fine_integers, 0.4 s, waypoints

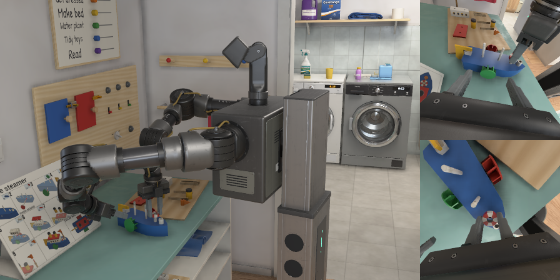R 436 73 80, 1 0 -100, -47 -88 0, 30. L 529 181 103, -13 -83 -53, -99 15 0, 76. Base. Camera -526 1385 792, 46 -85 -26, -88 -48 -2
43627,7266,8014,-30463,7651,-79,3037,52942,18076,10280,14673,-17068,8042,7633,0,0,0

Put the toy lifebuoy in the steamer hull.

43548,7317,6905,-30465,7654,-83,50,52909,18070,10272,14672,-17068,8042,7633,2,0,-2
